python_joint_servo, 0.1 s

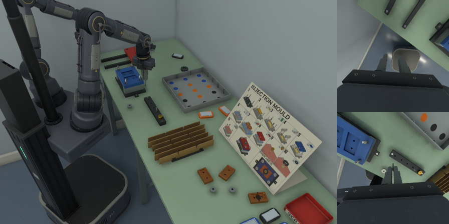R joints -49 29 -56 107 4 55 -15, 424 -216 174, 0 -1 -100, 16 -99 1, 5. L joints 7 21 4 102 -25 58 11, 442 270 156, 0 -1 -100, 0 -100 1, 30. Torso joints 503. Base. Camera -502 -1065 1058, 59 44 -67, 60 -80 0
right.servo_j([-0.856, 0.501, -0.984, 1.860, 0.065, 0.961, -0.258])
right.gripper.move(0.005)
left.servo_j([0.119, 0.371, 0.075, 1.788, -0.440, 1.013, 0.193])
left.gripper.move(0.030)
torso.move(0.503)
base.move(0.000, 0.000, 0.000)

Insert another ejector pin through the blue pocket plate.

right.servo_j([-0.917, 0.584, -0.942, 1.749, 0.134, 1.043, -0.093])
right.gripper.move(0.000)
